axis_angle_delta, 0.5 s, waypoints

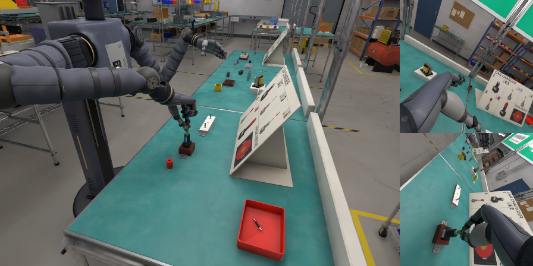R 473 -210 909, 33 -3 -94, 34 94 9, 0, tips 15 37 125, 16 54 126, 6 44 66, -10 41 58, -22 41 53. L 473 307 1046, 40 -83 -40, -91 -42 -2, 96, tips 15 12 123, 21 -106 124, 4 -106 125, -13 -107 122, -28 -104 102. Base. Camera 654 -863 1284, -17 84 -51, 98 22 3

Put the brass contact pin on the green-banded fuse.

right position: 0.0 0.0 0.0; gripper: 0.5; thumb: 0.0 -0.6 0.0; index: -0.1 0.7 0.0; middle: 0.0 0.0 0.1; ring: 0.0 0.0 0.1; little: 0.0 0.0 0.1
base: 0.0 0.0 0.0
